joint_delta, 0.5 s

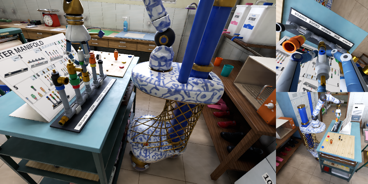R joints 6 27 55 103 -24 62 -28, 412 259 1005, 1 1 -100, 8 100 1, 24, tips 0 -19 146, 18 11 147, -19 10 147. Torso joints 524. Base. Camera 99 754 1235, 9 -81 -58, -99 -16 6

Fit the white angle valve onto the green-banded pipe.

R503487501489514516511521t500489500i508505499m492505500 B500500500
